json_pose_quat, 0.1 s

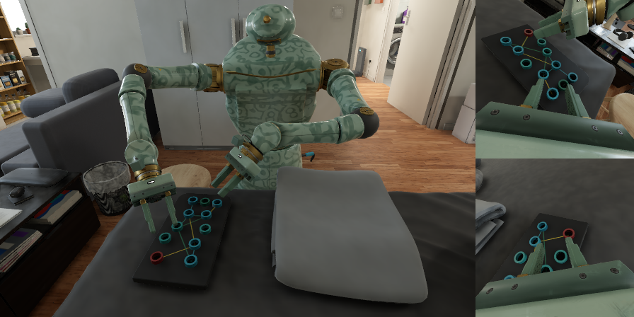R 811 -260 669, 70 44 -57, 52 -85 -3, 43. L 663 -145 676, 42 -68 -60, -84 -54 1, 42. Camera 1279 -4 1107, -87 -12 -47, -11 99 -5
{"right": {"position": [0.811, -0.260, 0.669], "rotation": [0.137, -0.855, -0.232, -0.444], "gripper": 0.043}, "left": {"position": [0.663, -0.145, 0.676], "rotation": [0.219, 0.788, -0.426, 0.387], "gripper": 0.042}}

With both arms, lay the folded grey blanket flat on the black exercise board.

{"right": {"position": [0.781, -0.244, 0.694], "rotation": [0.137, -0.851, -0.251, -0.441]}, "left": {"position": [0.660, -0.117, 0.706], "rotation": [0.216, 0.792, -0.419, 0.389], "gripper": 0.031}}
